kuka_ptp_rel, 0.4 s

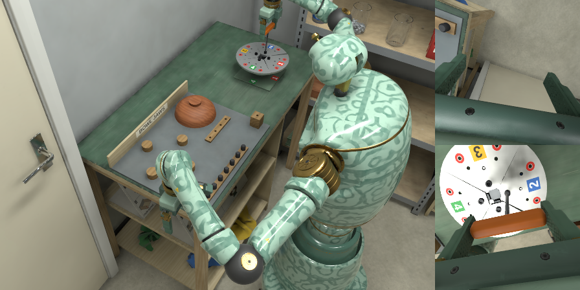R joints 106 74 -74 84 143 -141 -105, 478 -518 210, 1 -1 -100, -18 -98 1, 89. L joints 64 75 -32 113 150 -149 94, 422 420 169, -1 0 -100, -1 100 0, 110. Torso joints 248. Base. Camera 74 994 1178, 26 -63 -74, -92 -40 2

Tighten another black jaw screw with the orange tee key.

R: PTP_REL {A1 -0.64, A2 0.32, A3 -0.35, A4 0.34, A5 -1.51, A6 2.10, A7 3.54}
R: GRIP(79.3)
